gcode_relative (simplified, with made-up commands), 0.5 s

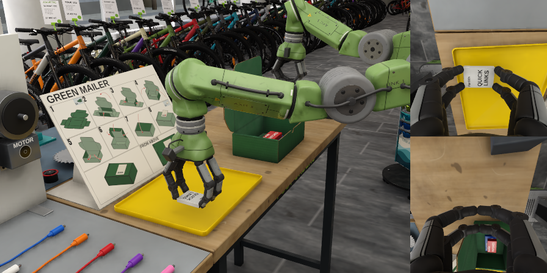R 570 -314 992, 10 0 -99, -99 1 -10, 0, tips 18 -8 130, 18 5 130, -18 7 130, -18 -6 130. L 501 403 903, 1 0 -100, 100 -4 1, 54, tips 19 35 146, 18 -35 146, -18 -35 146, -18 36 146. Base. Camera 18 1109 1341, 50 -80 -34, -85 -52 -4

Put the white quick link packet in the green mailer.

T1 G91 G1 X0.0 Y0.0 Z0.0 A0.0 B0.0 C0.0 S0.2
T2 G91 G1 X1.1 Y-109.4 Z36.0 A-0.1 B0.4 C35.9 S39.1
